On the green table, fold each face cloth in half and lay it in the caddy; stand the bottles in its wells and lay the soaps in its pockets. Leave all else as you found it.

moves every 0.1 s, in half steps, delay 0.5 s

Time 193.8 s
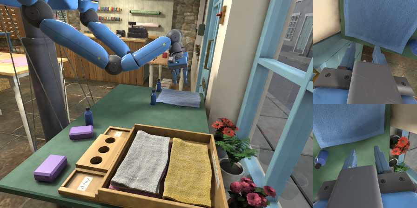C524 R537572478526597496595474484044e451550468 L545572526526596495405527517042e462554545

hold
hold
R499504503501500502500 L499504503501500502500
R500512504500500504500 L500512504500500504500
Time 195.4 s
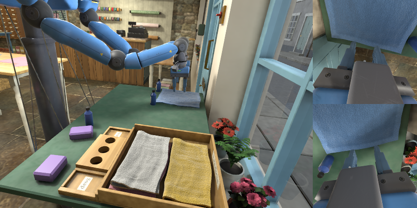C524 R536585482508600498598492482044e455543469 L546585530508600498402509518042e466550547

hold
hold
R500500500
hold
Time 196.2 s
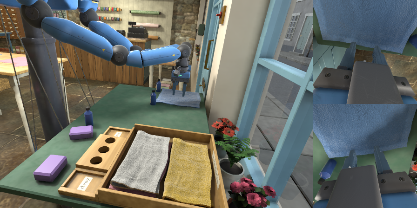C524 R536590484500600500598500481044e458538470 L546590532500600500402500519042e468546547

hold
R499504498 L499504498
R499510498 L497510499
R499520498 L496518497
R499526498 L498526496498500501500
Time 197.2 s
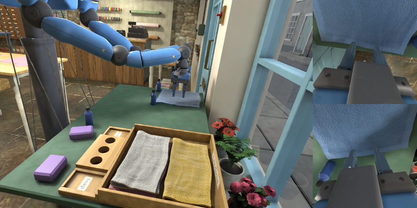C524 R536593484500600500598500481044e457539470 L545593532500600500402500519042e468547547

R499512498 L499514498
R499506498
hold
hold
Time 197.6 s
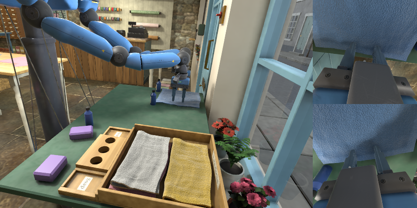C524 R536600483500600500598500481044e457540469 L545600531500600500402500519042e467548547

R500504500501500502493 L500504500500500500493
hold
hold
R499504498500498500504 L500504500501500502504
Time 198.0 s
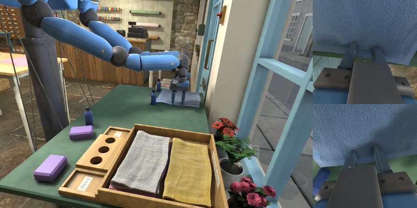C524 R536603483500600500598499481044e457540469 L545602531500600500402500519042e467548547

R499504498500498500493 L498504501501500502493
hold
hold
R500504500498500501493 L500504500500500500504
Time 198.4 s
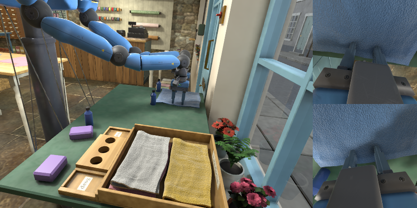C524 R536603483500600500598500481044e457539469 L545602531500600500402500519042e467548547

L500504500500500500504
R498504501500500500493 L500504500500500500504
hold
R499504498501500502493
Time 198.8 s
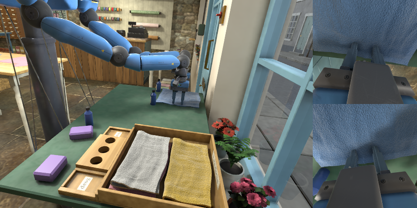C524 R536603483500600500598500481033e457539469 L545602531500600500402500519036e467548547

hold
R500504500500500500495 L498504501498500501504
hold
R500504500500500500496 L500504500501500502504
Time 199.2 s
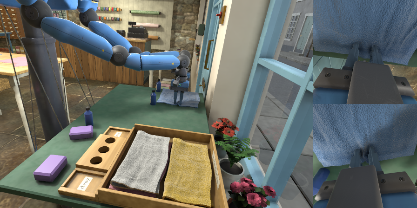C524 R536603483500600500598500481020e457539469 L545602531500600500402500519030e467548547

hold
L500504500500500500504
hold
R499504498498500501497 L498504501500500500504
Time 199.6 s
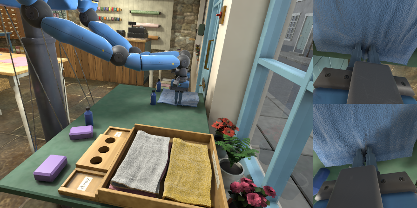C524 R536603483500600500598500481011e457539469 L545602531500600499402500519019e467548547

hold
L498504501501500502504
hold
R500504500500500500497
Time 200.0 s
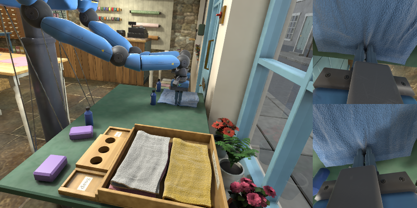C524 R536603483500600500598500481009e457539469 L545602531500600500402500519009e467548547

R500504500500500500504
R499504498500500500504
hold
hold
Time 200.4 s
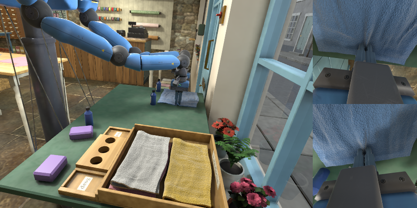C524 R536603483500600500598500481007e457539469 L545602531500600500402500519005e467548547

hold
hold
hold
R500500500 L501500502500500500500
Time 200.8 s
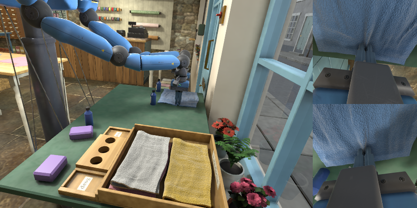C524 R536603483500600500598500481006e457539469 L545602531500600500402500519005e467548547

R500494500499500498500 L501494502499500498500
R500484500499500494500 L501484502499500494500
R502472499498500490500 L502472499498500490500
R503460496497500488500 L504460498497500488500
R503454496498500486500 L504454500498500486500
R504452498497500484500 L504452500497500484500
R504452498496500482500 L505452497496500482500
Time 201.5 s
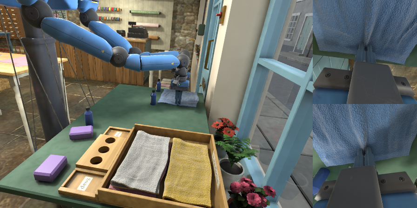C524 R536602483501600500598499481006e457540469 L545601531501600499402501519005e466549547

R505452497496500482500 L506452499497500484504
R506452495497500484500 L506450499497500484500
R508450494495500485500 L507450497497498484500
R508452494495498485500 L506452495497498484500
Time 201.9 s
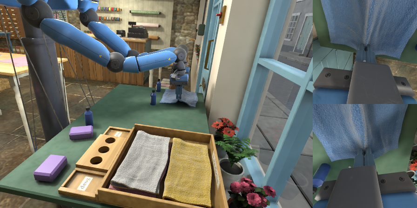C524 R537593482512599498598488481006e453547469 L546593531511599497402512519005e464553547

R510452493497498484500 L508452494498498481500
R511452490496498482500 L510452493498498481500
R513452490496498482500 L510452493497498484500
R513452490497500484500 L511450490497498484500
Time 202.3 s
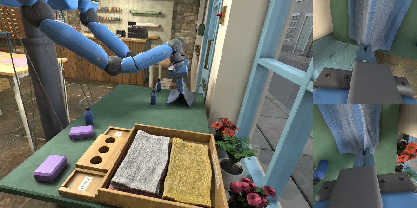C524 R538582481524597496595475482006e450551469 L548582530524597495405525518005e461556548

R515452489497500484500 L511452490497498484500
R515454489497498484500 L511454490497498484500
R513460490498498486500 L509462491498500486500
R511468490497500488500 L507470492498500487500
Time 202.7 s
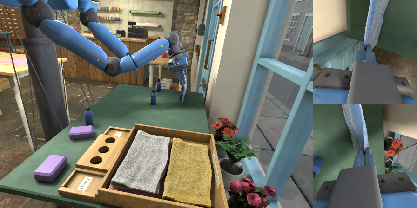C524 R541572480537593494591463484006e449553469 L549571529537593493409537516005e460557547

R507478492498500492500 L506480493498498492500
R503488496 L503486496
R501496497499500498500 L502492499501500497500
R500498500
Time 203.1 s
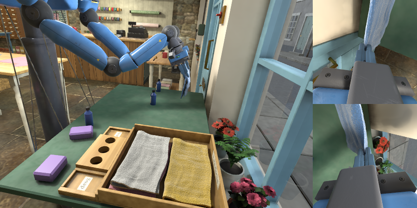C524 R544561477549587493586451486006e449552469 L552560526548587491414549514005e461556546

hold
hold
hold
hold
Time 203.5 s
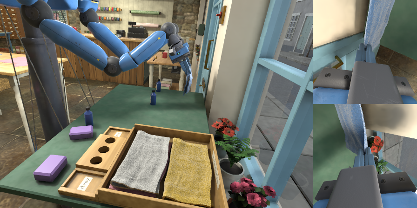C524 R545557476552585492584447486006e449552469 L553557525552585491416553513005e461556545

hold
R500500500
hold
hold
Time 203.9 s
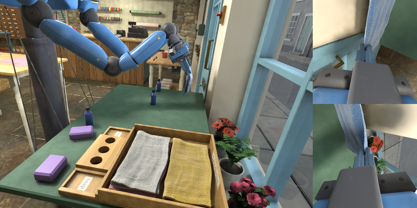C524 R545557477552585492584447487006e449552469 L553557525552585491416553514005e461556545

hold
B500498500
B500491500
B500479500
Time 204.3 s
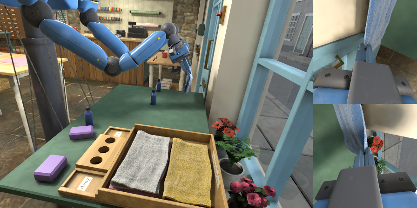C524 R545558477552585492584447487006e449552469 L553557525552585491416553514005e461556545

B500467499
B500456498
B500447498
B501441498
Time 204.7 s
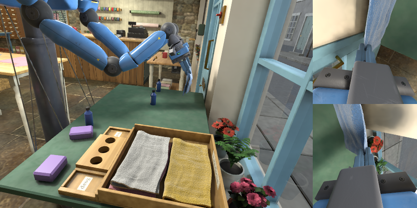C524 R545558476552585492584447487006e449552469 L553557525552585491416553514005e461556545

B501438498
B500437498
B500438499
B500441499
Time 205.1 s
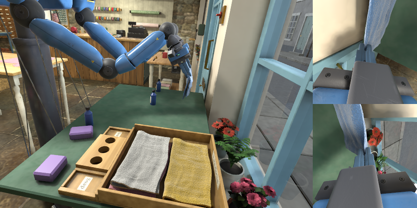C524 R543558460552585491584447486006e447552456 L551557509552585491416553514005e459556532

B500447498
B500455498
B500465499
B500476500
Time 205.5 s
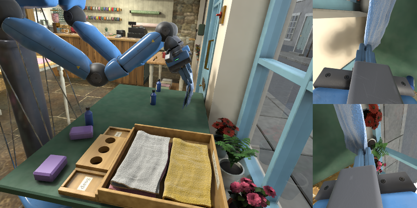C524 R539558431552585491584447486006e443552428 L547557480552585491416553514005e455556504

B500488500
hold
hold
hold
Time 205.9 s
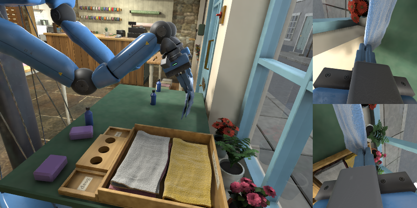C524 R535558408552585491584447485006e440552404 L544557456552585491416553515005e452556480

hold
hold
hold
hold
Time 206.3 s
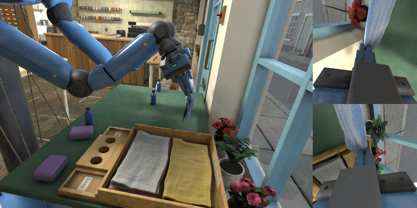C524 R535558404552585491584447485006e439552397 L543557452552585491416553515005e451556473

L499500503
hold
hold
R499498494 L499498494
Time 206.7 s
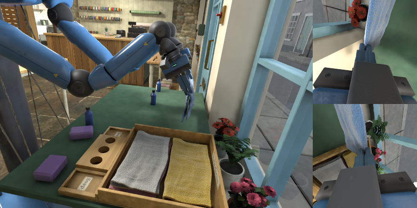C524 R535558404552585491584447485006e439552398 L543557453552585491416553515005e451556474

R500498487499500498500 L500498487499500498500
R500498476498500496500 L500496476500500496500
R501496464500500496500 L499496465500500496500
R501496451499500494500 L498496450499498494500
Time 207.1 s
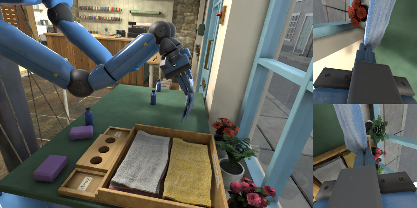C524 R535558404552585491584447485006e439552398 L543557453552585491416553515005e451556474

R500496440498500492500 L500496440498498492500
R500496436498498492500 L500498436498500492500
R502496435498498492500 L500498436498500492500
R504498434498500492500 L501496437498498490500
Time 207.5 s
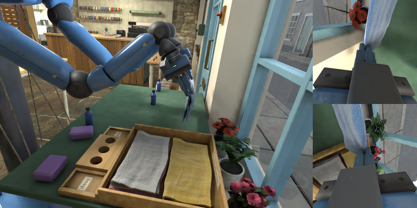C524 R535557399554584491583445486006e438553395 L543557448553584491417554515005e450556471

R503498437498500492500 L503496437498498490500
R503496437497500493500 L503498437498500492500
R502498435497500495500 L502498435499500494500
R504500434499500494500 L502498435499500494500
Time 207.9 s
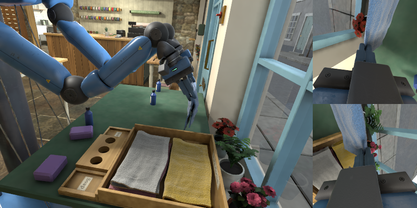C524 R536556385559580491579440487006e437556388 L544557434558581490420559513005e449555464

R504500434499500494500 L503500437499500494500
R503500437499500494500 L503500437499500494500
R503502437497500495500 L503500437499500494500
R505502436497500495500 L503500437499500494500
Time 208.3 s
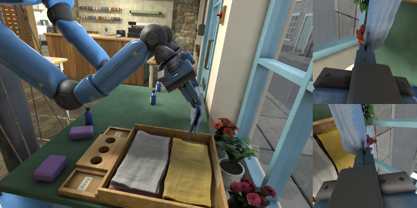C524 R537556373562577490576437488006e435558383 L545556422563577490424563512005e447554459

R505502436499500494500 L503502437499500494500
R504502434499500494500 L505502436498500492500
R505502436499500494500 L506504437
R506504437499502494500 L507502439497500495500
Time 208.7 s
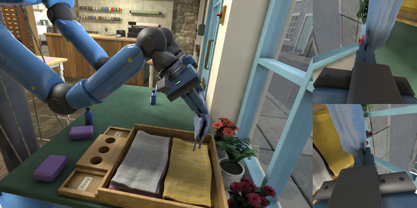C524 R538556359566575490574433488006e434558375 L546557407566575490426566512005e447550452

R505504440497502495500 L506502442499500494500
R505502449498500496500 L505504449499500494500
R504500458498500496500 L505502460
R502502472 L503500474
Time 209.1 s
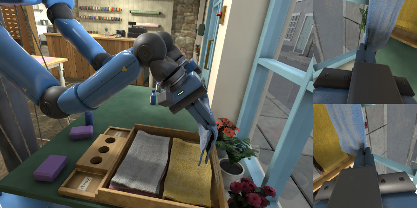C524 R539557344569572489571430489006e433558368 L547557393569572490429570511005e446544445

R501502484499500498500 L502498486499500498500
L499500494
hold
hold
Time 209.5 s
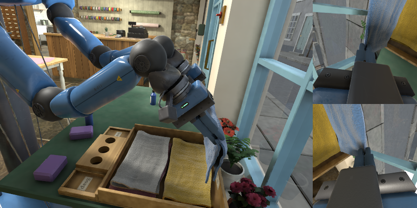C524 R541558332571569489568428489006e433556362 L549558381572569489432572511005e446536438

hold
hold
hold
hold
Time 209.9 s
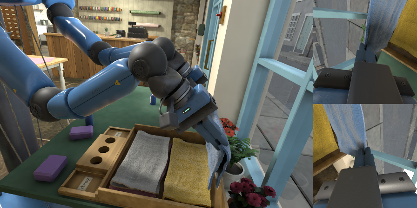C524 R541559329572568488567427489006e433556360 L549559378572568489432573511005e447532436

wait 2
R500502500 L501502502
R500508500 L501508502
R500516500 L500516500499500498500
R499520498499500498500 L500522500
R499526498 L503528501501502497500
R502528499501500497500 L504530500
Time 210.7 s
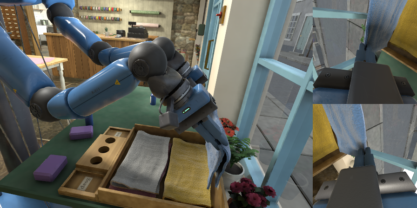C524 R541559329572568488567427489006e433556360 L549559378572568489432573511005e447532436

R506528499501500497500 L504528500499500498500
R508524498 L507522501498500496500
R510516498498500496500 L513518498
R513512498 L514514498501500497500
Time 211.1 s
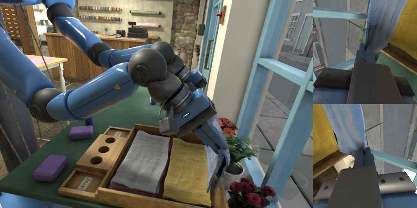C524 R541563329572568488567427490006e431558361 L549563378573568488433574510005e446533436

R506514499500500500500 L506512499500500500500
R497516499501500506500 L496516502500500504500
R484516503502500508500 L485518505502500508500
R474516506502500510500 L474516506502500510500
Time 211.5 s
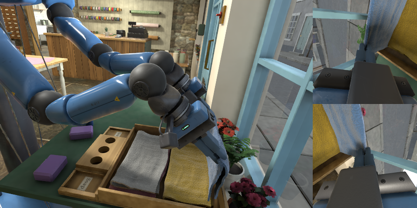C524 R543568329573567489566426489006e430559361 L550568378574567488434575511005e446534437

R469520504501500511500 L468520506502500510500
R467520505502500513500 L468520506503500512500
R469522504502502513500 L469522506502498513500
R471524505502502514500 L471522505502498514500
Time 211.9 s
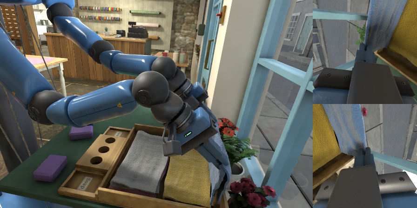C524 R544572328572568489567427489006e430559361 L552572377572568488433573511005e448531436

R473526504502500514500 L472526507502500514500
R473526504502500514500 L474526506502500514500
R471528505502500514500 L472528507503500516500
R471528505503500516500 L471528505505500515500
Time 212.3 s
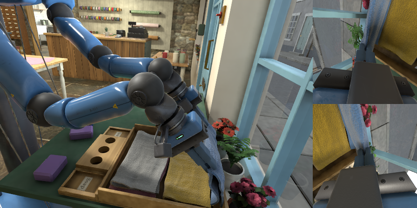C524 R538576329567573490572432489006e428561362 L546576379567573489428568512004e445536437

R471526505503500516500 L472526507504500514500
R473524504502500514500 L472524507502500514500
R473522504502500513500 L472524507502500514500
R473520504502500513500 L474522506502500513500
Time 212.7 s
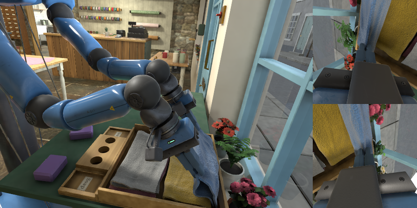C524 R532582330559580491579440487006e427563362 L540582379559580490421560512004e444539438

R473520504502500513500 L474520506502500513500
R474520506502500513500 L474518506503500512500
R478516504501500511500 L478516504503500512500
R484512503502500508500 L482512504502500510500
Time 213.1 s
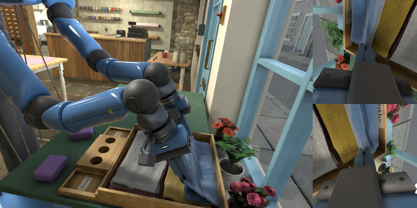C524 R525588331549587493586450486006e425564362 L533588381549587492414550514004e444540438

R487508502501500506500 L490506502
R492504502500500504500 L493504503
L496502502501500502500
hold
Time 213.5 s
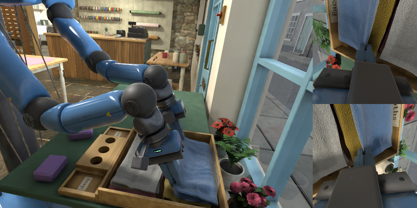C524 R519593332541591494590458485006e424565363 L527593381541591493410542515004e443541438

L500498500
hold
R499500498500500500524 L498500501500500500525
hold
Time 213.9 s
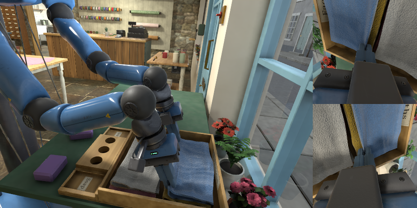C524 R517594333538593494591462485006e424565363 L525594382538592494409539515004e443542438

hold
hold
hold
L500498500
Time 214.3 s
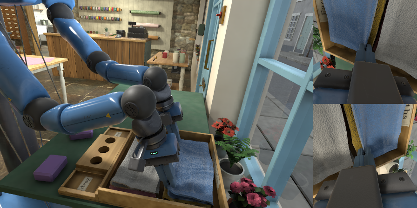C524 R517594333537593494591462485006e424565363 L525595382537593494409538515004e443541438

hold
R503498501 L502498499
R504496500 L504498500
L504496500
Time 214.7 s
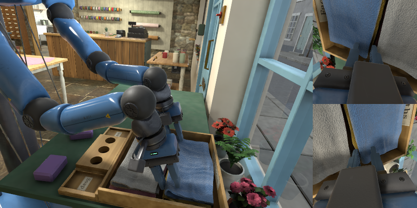C524 R517595333537593494591462485030e424565363 L525595382537593494409538515029e443542438

R503498501 L502498499
L502498499
R500498500
hold
hold
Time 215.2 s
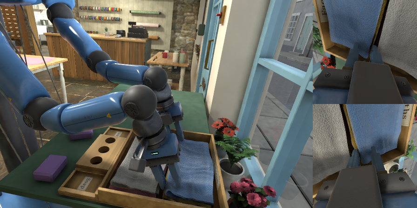C524 R517594333537593494591462485030e424565363 L525594382538593494409538515029e443541438

R500496500 L498496501
R500488500e500488500 L498488501e500488500
R500476500e500476500 L500478500e502472499
R498466501e500466500 L500466500e502462499
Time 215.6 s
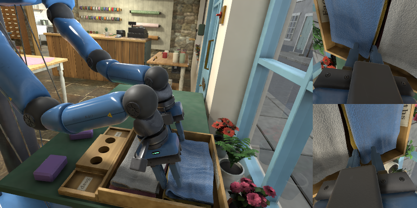C524 R518594333537593494591462485030e425565363 L526594382537593494409538515029e444540438

R498458501e500460500 L498456501e500460500
R498448501e502454499 L498446501e500456500
R500446500e504454498 L498446501e500454500
R500450500e504454498 L500450500e502454499
R500456500e502456499 L500456500e502456499
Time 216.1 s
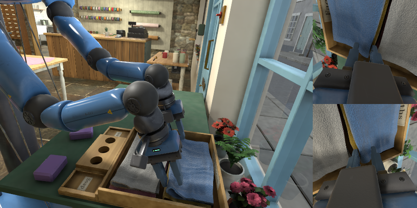C524 R518591332537593494591462485030e425562363 L526592382537593494409538515029e444537438

R500458500e500458500 L500458500e500456500
R500458500e500458500 L500458500e500458500
R498458501e500458500 L500458500e500458500
R498458501e500458500 L498458501e500458500
